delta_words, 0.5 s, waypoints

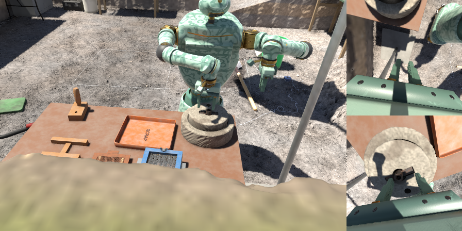R 171 715 1067, 1 100 0, -96 1 29, 58. L 442 650 1138, 0 100 -1, 11 1 99, 20. Base. Camera 863, 1 59 81, 100 -2 0

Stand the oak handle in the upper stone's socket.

R left 123 up 6 away 29 tipaway 2 ccw 17 tipleft 2 L right 26 near 5 tipaway 0
